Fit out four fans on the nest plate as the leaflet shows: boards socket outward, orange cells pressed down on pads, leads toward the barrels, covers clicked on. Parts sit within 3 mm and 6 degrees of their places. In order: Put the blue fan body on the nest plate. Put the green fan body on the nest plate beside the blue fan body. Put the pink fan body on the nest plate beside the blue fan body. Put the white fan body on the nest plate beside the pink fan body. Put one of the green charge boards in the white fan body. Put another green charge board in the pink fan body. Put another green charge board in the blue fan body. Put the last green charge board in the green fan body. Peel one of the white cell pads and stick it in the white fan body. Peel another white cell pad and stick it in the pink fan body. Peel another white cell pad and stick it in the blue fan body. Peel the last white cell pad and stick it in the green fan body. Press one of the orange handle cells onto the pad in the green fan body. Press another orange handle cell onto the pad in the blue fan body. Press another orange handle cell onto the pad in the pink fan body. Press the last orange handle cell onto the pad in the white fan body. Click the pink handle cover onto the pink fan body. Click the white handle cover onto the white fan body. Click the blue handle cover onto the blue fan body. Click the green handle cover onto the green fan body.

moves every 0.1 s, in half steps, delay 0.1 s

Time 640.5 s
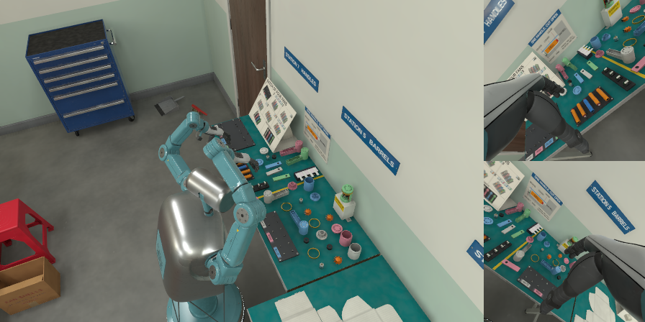C545 R478780511500600500594500534096t515488623i521606624m504606625e485763444 L443822602500600500406500466096t515512623i521394624m504394625e374829599

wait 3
R500502500e503494497 L500502500e492494497
Re505490496 Le488492495
Le485488492
Re505488496 Le485488492
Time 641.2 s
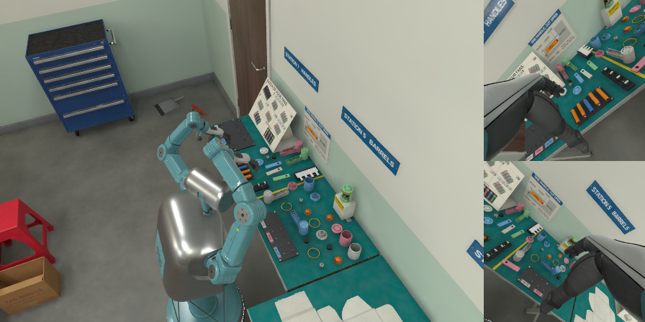C545 R477780511500600500594500534096t515488623i521606624m504606625e485762444 L443822602500600500406500466096t515512623i521394624m504394625e373828598

Re506486495 Le482484492
Re506482495 Le481482490
Re506480492 Le477480488
R503502500e506478492 L501502502e477476488
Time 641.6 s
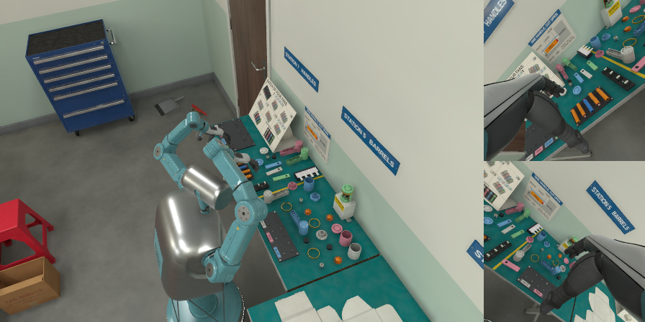C545 R477780511500600500594500534096t515488623i521606624m504606625e486759443 L443822602500600500406500466096t515512623i521394624m504394625e369825596

Re506478492 Le475474487
Re506476495 Le475472487
Re505474493 Le475470487
Re505472493 Le475470487
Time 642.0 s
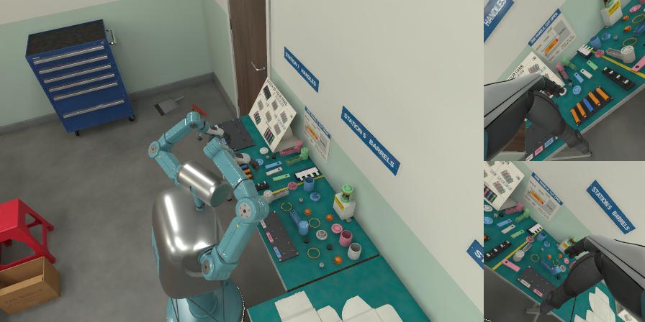C545 R478780511500600500594500534096t515488623i521606624m504606625e488752441 L443823602500600500406500466096t515512623i521394624m504394625e363818593

Re505472493 Le475468487
Re503472495 Le477466488
Re505472496 Le480468489
Re505470496 Le480466489
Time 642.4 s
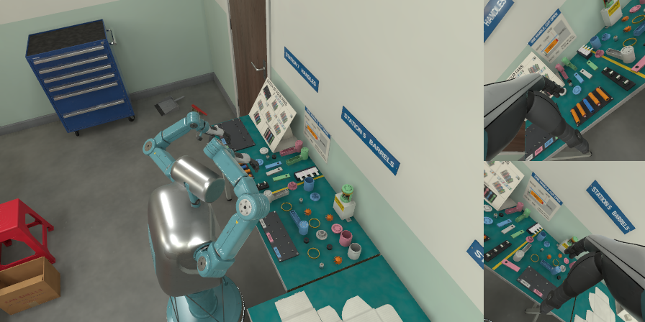C545 R478780511500600500594500534096t515488623i521606624m504606625e489746439 L443823603500600500406500466096t515512623i521394624m504394625e358811590

Re503468495 Le477460488
Re502470496 Le478458490
Re503472497 Le481462490
Re502470499 Le482464492
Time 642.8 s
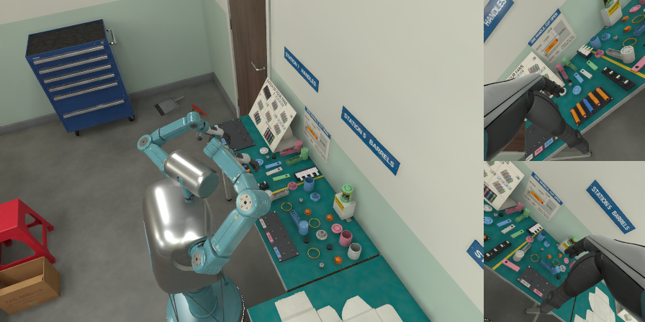C545 R478780511500600500594500534096t515488623i521606624m504606625e489740438 L443823602500600500406500466096t515512623i521394624m504394625e354802588

R498500501e502468499 Le483460493
Re502468499 L499500498e483456493
R500500500e502468499 Le486456493
Re502468499 Le488458495
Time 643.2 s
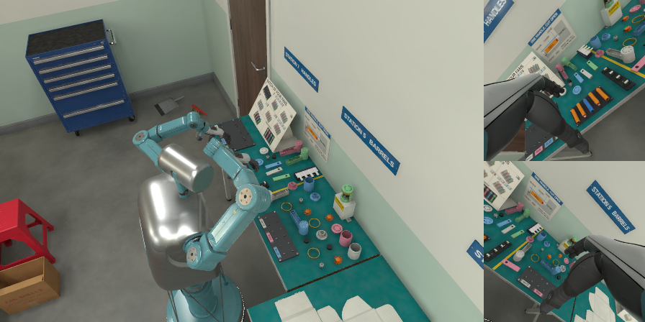C545 R478780511500600500594500534096t515488623i521606624m504606625e490733438 L443823602500600500406500466096t515512623i521394624m504394625e351793587

Re500470500 Le489458496
Re500472500 Le492464497
Re501474502 Le493468498
R500498500e501472502 Le494466500
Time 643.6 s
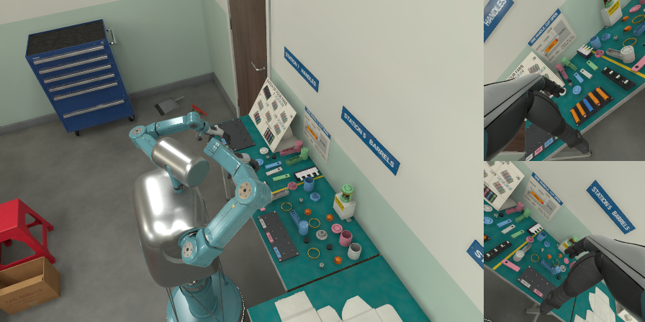C545 R478780511500600500594500534096t515488623i521606624m504606625e490727438 L443823602500600500406500466096t515512623i521394624m504394625e349785586

Re500472503 Le494462500
Re500474503 Le494464500
Re501476504 Le497466500
Re501478504 L500498500e497472500
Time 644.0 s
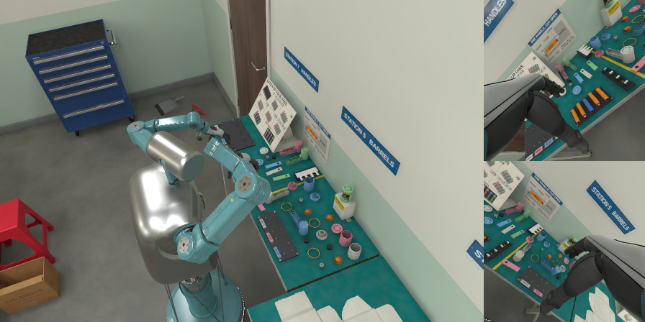C545 R478780511500600500594500534096t515488623i521606624m504606625e490721439 L443823602500600500406500466096t515512623i521394624m504394625e348777586

Re500482503 Le498476501
Re500486503 Le498480501
R500498500e500488503 Le500484500
Re500488503
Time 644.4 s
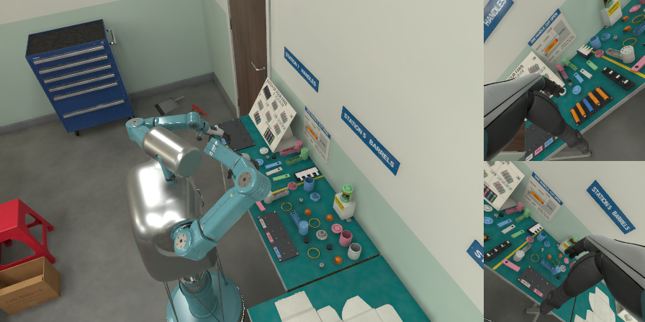C545 R478780511500600500594500534096t515488623i521606624m504606625e490718440 L443823602500600500406500466096t515512623i521394624m504394625e348774586

R500498500
L500498500
Re500496500 L500498500e500496500
hold
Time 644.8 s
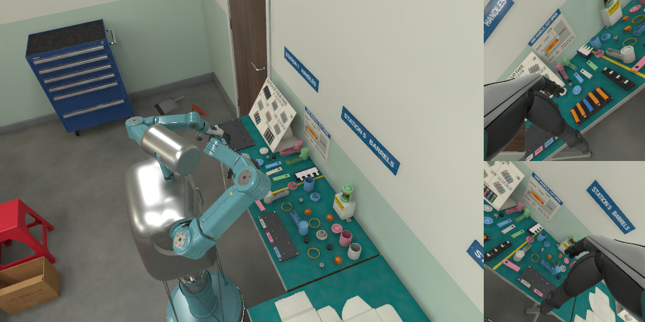C545 R478780511500600500594500534096t515488623i521606624m504606625e490717440 L443823602500600500406500466096t515512623i521394624m504394625e348772586

hold
hold
hold
B501501501
B503504505
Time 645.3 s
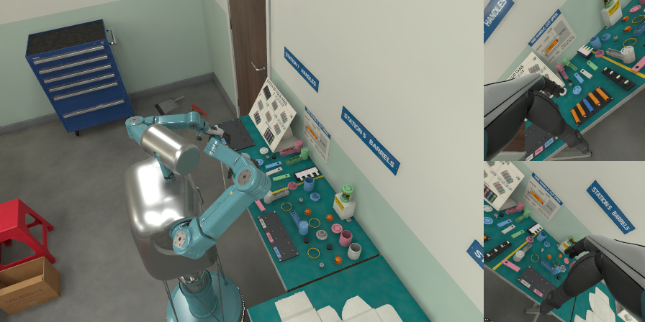C545 R478780511500600500594500534096t515488623i521606624m504606625e490716440 L443822602500600500406500466096t515512623i521394624m504394625e348771586

B507510511
B512517518
B517524525
B521530532
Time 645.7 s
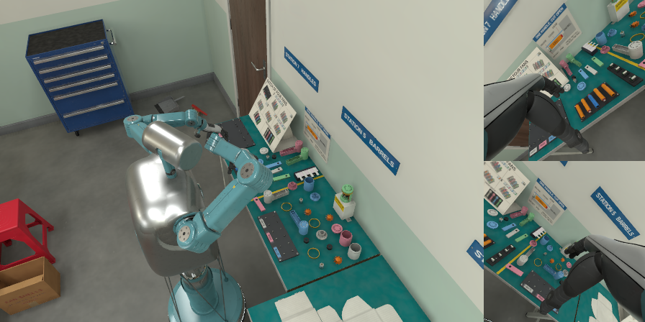C545 R477780523500600500592500539096t515488623i521606624m504606625e493716453 L438822612500600500408500461096t515512623i521394624m504394625e344771592

B524536538
B527541543
B530545548
B532549552
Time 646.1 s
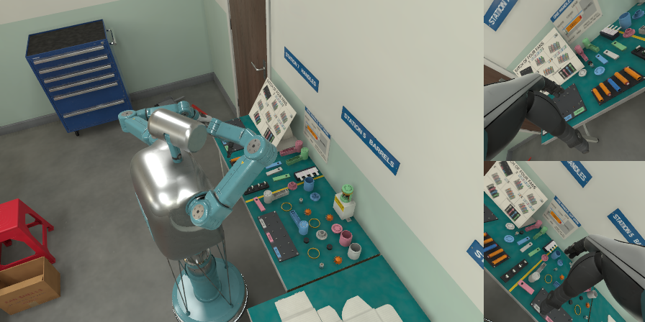C545 R475780549500600500587500549096t515488623i521606624m504606625e498716477 L425822633500600500413500451096t515512623i521394624m504394625e336771600

B534553556
B535555558
B536556560
B537557560
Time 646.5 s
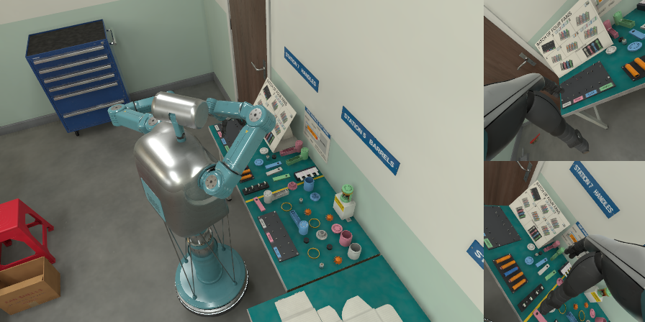C545 R464780588500600500577500563096t515488623i521606624m504606625e500716520 L401822663500600500423500436096t515512623i521394624m504394625e319771614

B537558560
B537557560
B536556559
B534553556
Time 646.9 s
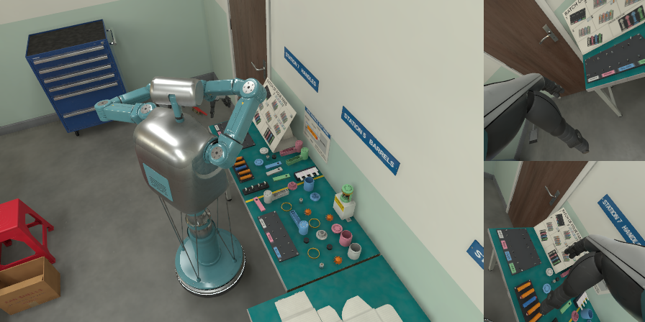C545 R443780633500600500562500578096t515488623i521606624m504606625e491716579 L365822692500600500438500422096t515512623i521394624m504394625e293771628

B532550553
B530546549
B528541544
B525536539
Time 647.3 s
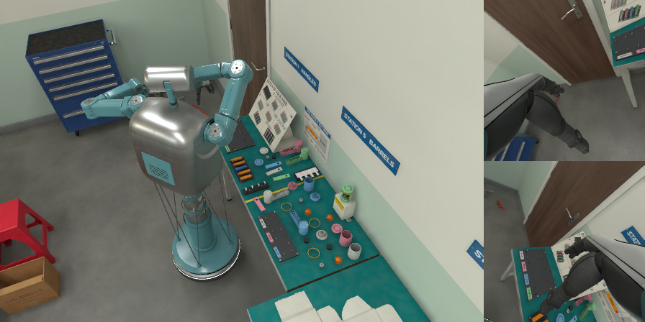C545 R422780661500600500549500587096t515488623i521606624m504606625e477716615 L336822708500600500451500413096t515512623i521394624m504394625e274771634

B521531533
B517525527
B513518520
B509512513
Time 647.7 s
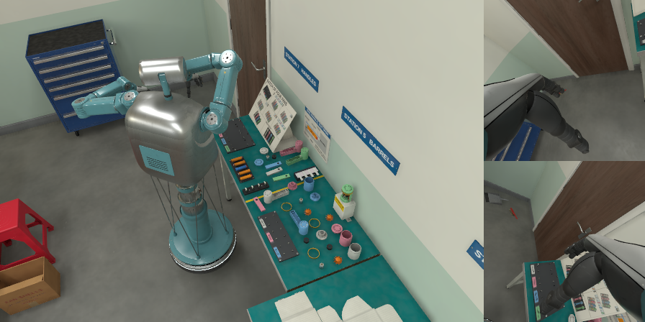C545 R409780675500600500542500591096t515488623i521606624m504606625e469716632 L320822714500600500458500409096t515512623i521394624m504394625e265771635

B504506506
hold
hold
hold
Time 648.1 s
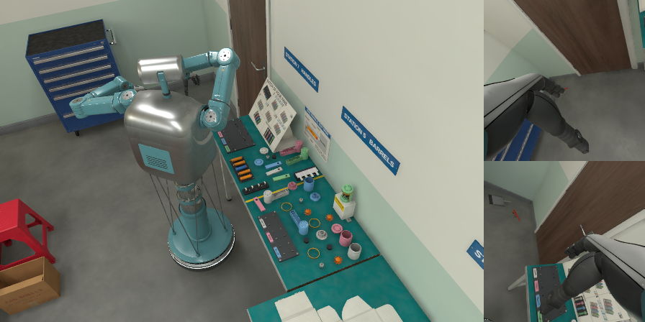C545 R407780677500600500541500591096t515488623i521606624m504606625e466716637 L316822715500600500460500409096t515512623i521394624m504394625e262771636

hold
hold
hold
hold
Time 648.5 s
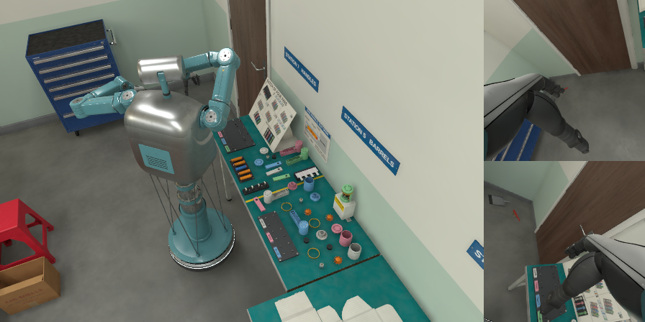C545 R407780677500600500541500591096t515488623i521606624m504606625e466716637 L316822715500600500459500409096t515512623i521394624m504394625e262771636

hold
R499502498500502503500
R493506495497504508500
R488512489492508515500e503502500
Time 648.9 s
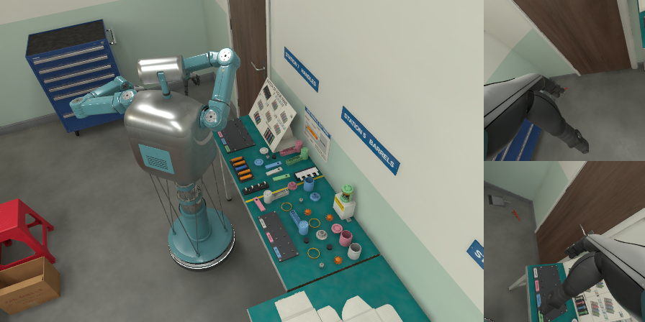C545 R406780677499600500542501591096t515488623i521606624m504606625e466717637 L316822715500600500459500409096t515512623i521394624m504394625e262771636

R481516484487514522500e502498499
R476518478482520529500e504500499
R468520472480524535500e510504499
R463520469476532542500e510506499
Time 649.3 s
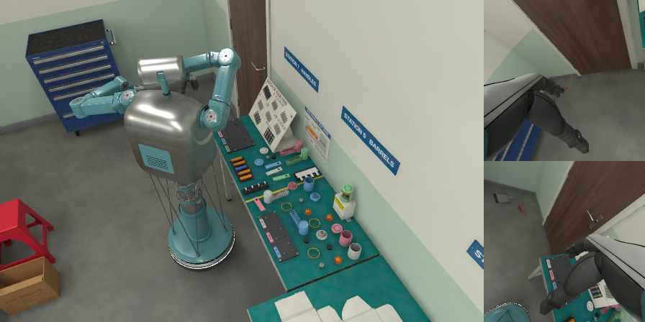C545 R400784672477597489551522583096t515488623i521606624m504606625e468717637 L316822715500600500460500409096t515512623i521394624m504394625e262771636

R456516464470540547500e511508501
R449510462465548551500e513510502
R444502463458556555500e514508501
R440492467452564558500e516508500
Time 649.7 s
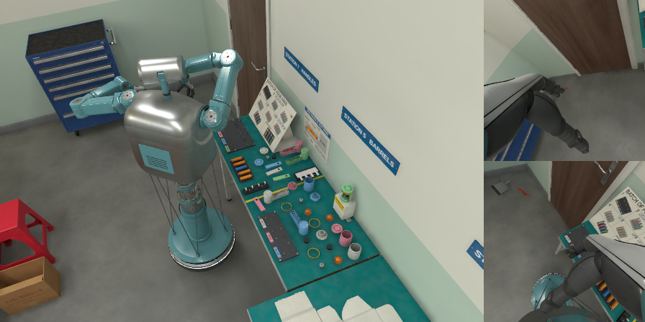C545 R388786664438576482560561552096t515488623i521606624m504606625e470719638 L316822715500600500460500409096t515512623i521394624m504394625e262771636

R438482474445572558500e516510500
R439472484436580558500e517512501
R442460497428588560500e517514501
R445452510419596559500e520516501
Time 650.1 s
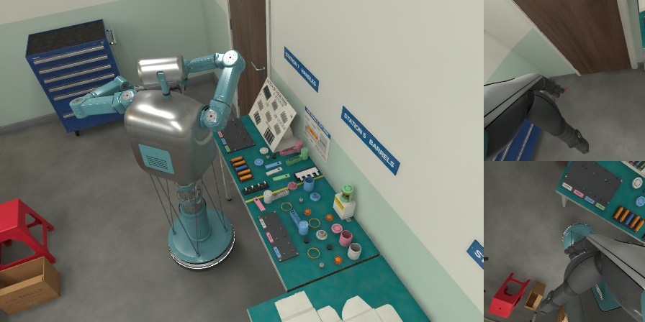C545 R373779661407538503537592484096t515488623i521606624m504606625e473721638 L316822715500600500460500409096t515512623i521394624m504394625e262771636

R453450525411600559500e518518503
R461450544402602558500e515522505
R469458562394602560500e512528511
R478470572391600560500
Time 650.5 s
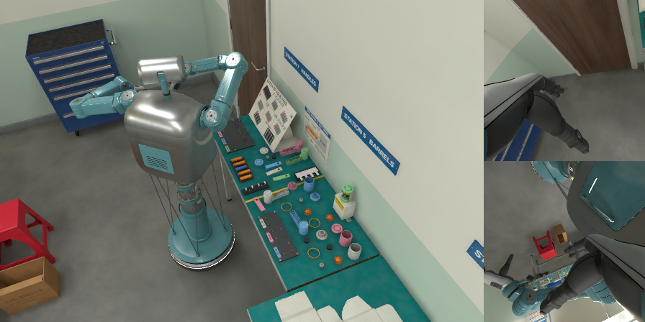C545 R365769669415520549474564428096t515488623i521606624m504606625e475723638 L316822715500600500460500409096t515512623i521394624m504394625e262771636

R486488578392596559500
R490508577397592558500
R496528572400588555500
R501548562403584553500e481556530
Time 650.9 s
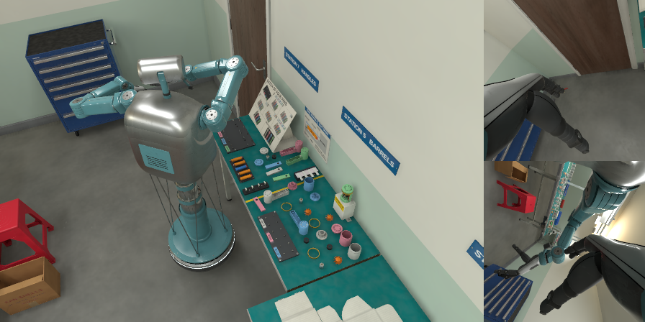C545 R364768687449543575414484451096t515488623i521606624m504606625e475730642 L316822715500600500460500409096t515512623i521394624m504394625e262771636

R506564553408582550500e477554528
R513578542412582548500e473556526
R521590530413584543500e473556524
R530598516416588541500e470552521
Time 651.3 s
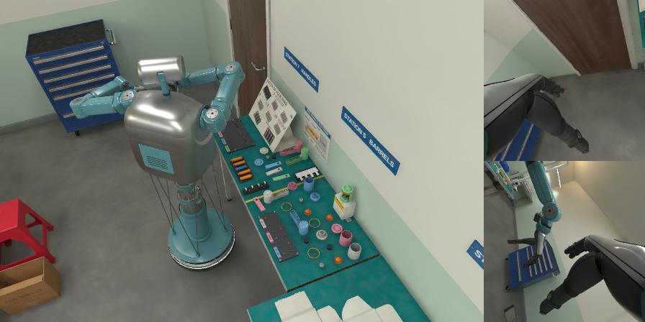C545 R367784697470577557422446532096t515488623i521606624m504606625e470742648 L316822715500600500460500409096t515512623i521394624m504394625e262771636

R540602500422590536500e472550516
R549606487427592532500e472548514
R556602476434592525500e479544510
R561596466442592519500e475540508
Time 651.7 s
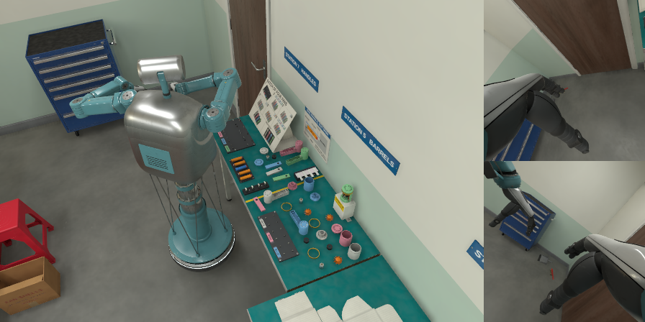C545 R378810694476595521488476596096t515488623i521606624m504606625e464755652 L316822715500600500460500409096t515512623i521394624m504394625e262771636

R564584458451588511500e478536506
R563572451460584503500e483532504
R562560446469578498500e484530503
R559550446475570493500e481524503
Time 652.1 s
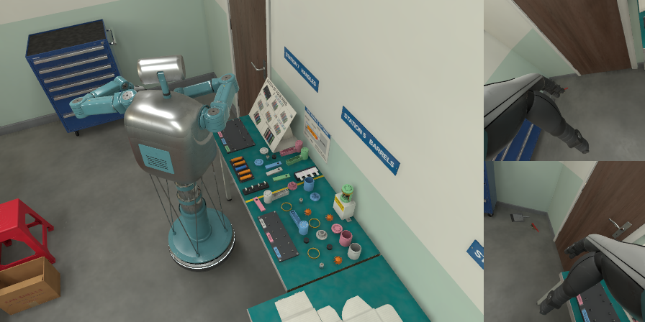C545 R392825683479597506549505587096t515488623i521606624m504606625e461762653 L316822715500600500460500409096t515512623i521394624m504394625e262771636

R555538447480562489500e486522502
R550528451485556486500e486522502
R544520456490548485500e487520500
R538514462493540485500e492518499
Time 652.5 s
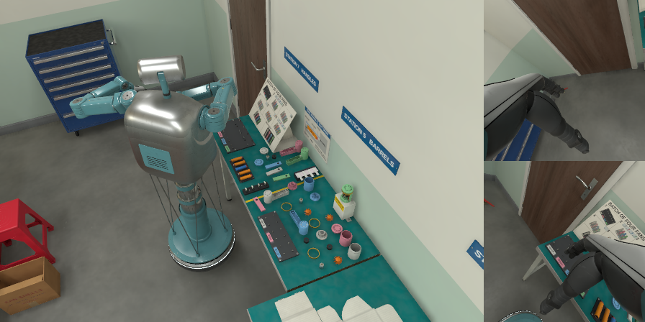C545 R402832674487599502578509562096t515488623i521606624m504606625e459766653 L316822715500600500460500409096t515512623i521394624m504394625e262771636

R532508464494532487500e492514499
R528506471495526485500
R521502479497520487500
R514500485498512491500
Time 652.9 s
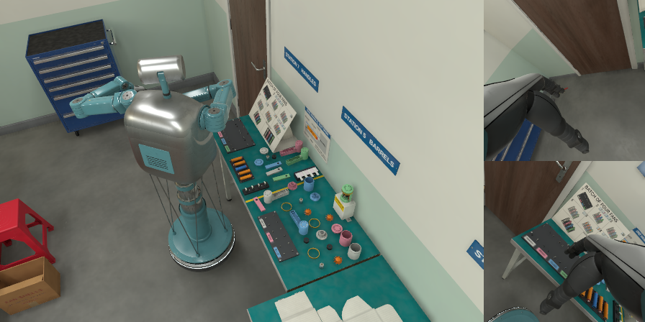C545 R410833667498600500591502541096t515488623i521606624m504606625e457770653 L316822715500600500460500409096t515512623i521394624m504394625e262771636

R506500492499506496500
hold
hold
R500500500500500500500
hold
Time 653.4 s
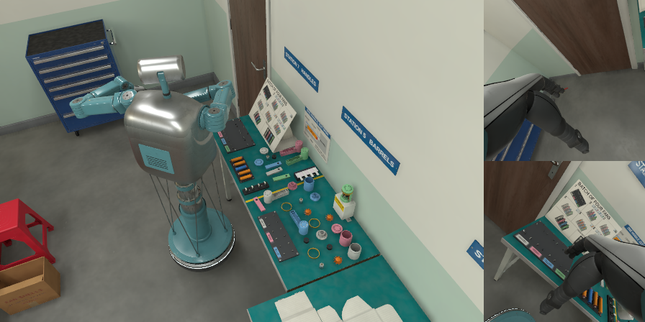C545 R411833666500600500593500538096t515488623i521606624m504606625e457770653 L316822715500600500460500409096t515512623i521394624m504394625e262771636

Rt500502501i500498501m500498500
R489490502498494513500t500507501i500493501m500492500e516504497
R475478508495488525500t500511501i500489501m500488500e529512494
R468472509493486532500t500512500i500487500m500488500e533510492
R467470510493486535500t500512500i500489500m500488500e533500492
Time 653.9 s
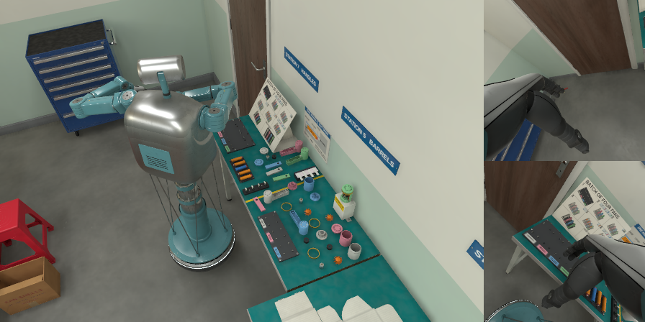C545 R406829667485599496589515544081t515499624i521594625m504595625e461772652 L316822715500600500460500409096t515512623i521394624m504394625e262771636

R464470510492484536500t500512500i500489500m500488500e534486494
R465470512490484535500t500514500i500488500m500488500e532488494
R465470512490484535500t500513500i500488500m500488500
R465472512488484535500t500508500i500496500m500498500
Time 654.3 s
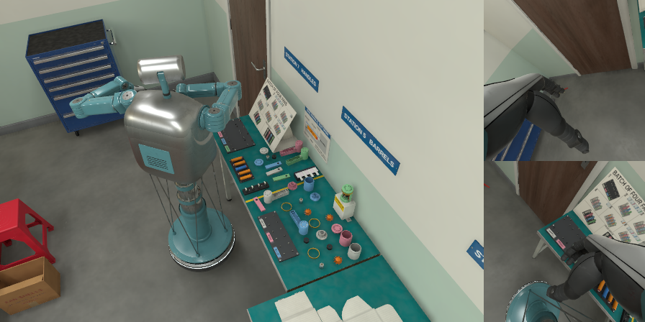C545 R397823668462591486576540552051t515514624i521579625m504580625e468770650 L316822715500600500460500409096t515512623i521394624m504394625e262771636

R469474513488484535500t500499500i500499500m500499500
R473474515488484535500t500502500i500498500m500497500
R479476516485484534500t501511498i500490499m500494499
R484476519483484533500t500501500i500498500m500499500
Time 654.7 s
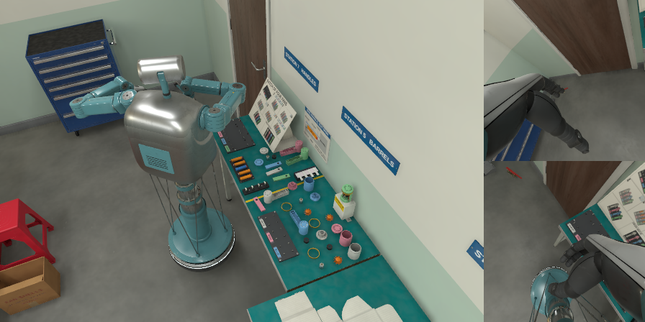C545 R391817671443577472557562554042t515519624i521575625m504577625e472774648 L316822715500600500460500409096t515512623i521394624m504394625e262771636

R493476522492486533500t500506499i500496499m500497499
R499476527500490534500t499496501i500503500m500500501
R513474531507494536500m500499500
R526476536509498537500
